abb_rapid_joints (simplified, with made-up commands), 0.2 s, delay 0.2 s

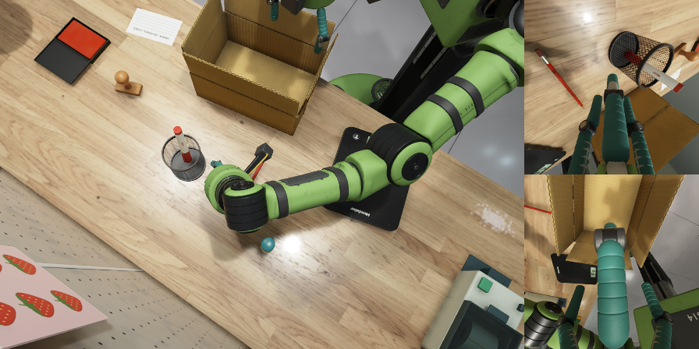R joints 116 6 -88 85 -64 97 -99, 410 52 280, 0 0 -100, 0 -100 0, 102. L joints 69 25 -33 43 71 -94 62, 647 221 105, 13 -51 -85, 80 -45 39, 33. Torso joints 781. Camera 633 440 897, -9 -23 -97, -95 32 1
T_ROB_R: MoveAbsJ [116.4,5.8,-88.1,84.9,-64.2,96.5,-99.0], v10, fine, tool0;
T_ROB_R: g_MoveTo 101.9;
T_ROB_L: MoveAbsJ [69.5,24.8,-33.1,42.7,71.1,-93.8,62.4], v10, fine, tool0;
T_ROB_L: g_MoveTo 33.0;
Set_torso [781.1];

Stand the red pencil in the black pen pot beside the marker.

T_ROB_L: MoveAbsJ [72.4,24.0,-42.2,43.3,62.1,-98.2,58.6], v200, fine, tool0;
